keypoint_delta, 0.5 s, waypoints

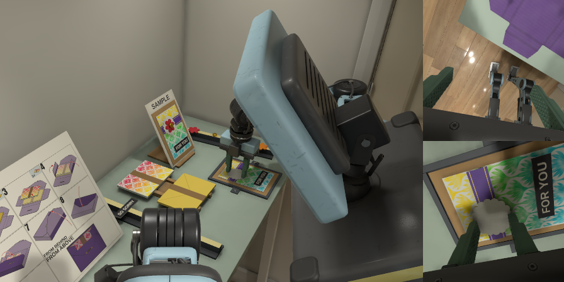R 126 766 1067, -1 100 0, 88 1 -47, 42. L -26 587 383, 0 100 0, 15 0 99, 110. Base. Camera 795, 3 53 85, 100 -6 0

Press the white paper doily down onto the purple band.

R500500500536500481464500519 B500500500
